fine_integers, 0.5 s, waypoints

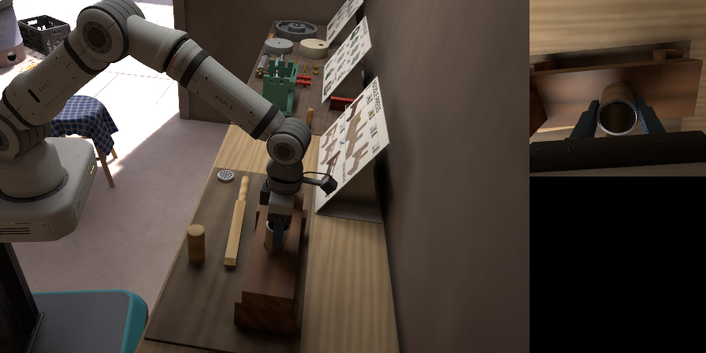R 647 -258 178, 0 -1 -100, -24 -97 1, 50. Base. Camera 508 -912 812, 12 80 -59, 99 -10 7
64738,-25796,17847,31094,-3827,9,5010,0,0,0

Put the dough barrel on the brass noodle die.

64746,-25796,17827,31095,-3826,20,6610,2,0,0
